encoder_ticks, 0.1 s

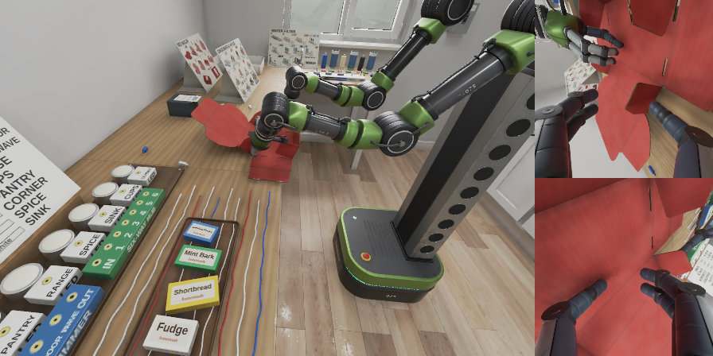R joints -15 26 83 -5 -98 -50, 677 -10 39, 43 55 -72, 20 71 67, 45, tips 0 -32 145, 12 30 146, -12 30 146. L joints 6 34 72 21 -90 -89, 723 129 96, 24 -85 -46, 18 51 -84, 70, tips 0 44 146, 12 -43 147, -12 -43 147. Torso joints 550. Base. Camera 637 887 506, 4 -79 -62, -100 -8 4
1877,2339,2997,1989,929,1478,45,0,-32,145,12,30,146,-12,30,146,2117,2431,2872,2285,1029,1034,70,0,44,146,12,-43,147,-12,-43,147,550,0,0,2048

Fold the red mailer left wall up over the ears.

1879,2335,2984,1993,943,1477,70,0,-57,145,12,30,146,-12,30,146,2137,2367,2993,2265,940,1212,63,0,39,146,12,-38,147,-12,-38,147,549,0,0,2048
